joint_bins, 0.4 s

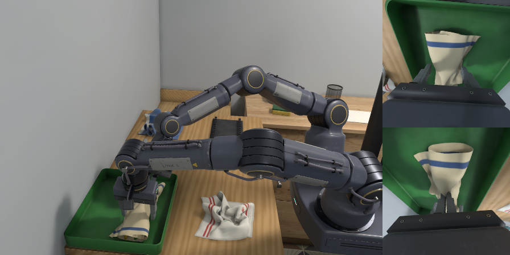R joints -24 74 9 45 -13 48 -62, 646 169 45, 23 42 -88, -97 1 -25, 3. L joints 17 60 27 50 -33 73 -84, 650 239 35, 3 -21 -98, 100 -1 3, 74. Torso joints 486. Base. Camera 418 987 706, 10 -88 -46, -99 -13 2

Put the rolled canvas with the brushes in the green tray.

128 128 128 128 128 128 128 0 126 119 129 123 131 141 127 172 128 128 128 128
